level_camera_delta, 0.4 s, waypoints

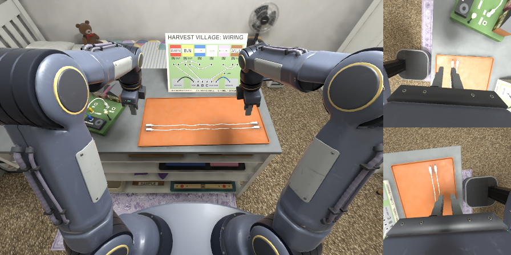R 216 502 446, 17 98 0, -1 0 -100, 18. L -221 501 448, -17 98 0, 0 0 100, 18. Base. Head 0 54. Camera 697, 0 81 58, 100 0 0

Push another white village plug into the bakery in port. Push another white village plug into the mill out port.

R533563523501498452500 L524564517499499549500 B500500500
